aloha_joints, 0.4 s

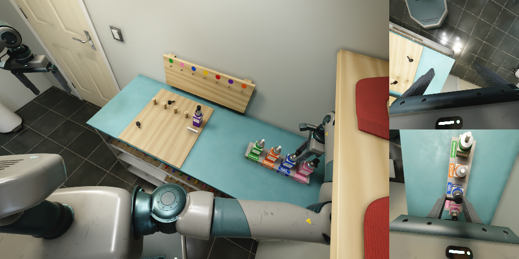R joints 77 106 -72 80 -88 96 -82, 277 -834 170, 1 -1 -100, 84 -55 1, 49. L joints 118 41 -102 86 -70 97 -136, 640 289 307, 0 0 -100, 0 100 0, 128. Torso joints 705. Base. Camera -26 -279 894, 56 -9 -82, -11 -99 4
[2.051, 0.722, -1.788, 1.508, -1.222, 1.700, -2.371, 1.00, 1.348, 1.855, -1.253, 1.401, -1.529, 1.672, -1.434, 0.38, 0.705, 0.000, 0.000, 0.000]

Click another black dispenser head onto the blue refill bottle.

[2.051, 0.717, -1.788, 1.503, -1.221, 1.701, -2.371, 1.00, 1.336, 1.853, -1.302, 1.395, -1.512, 1.624, -1.440, 0.30, 0.704, 0.000, 0.000, 0.000]
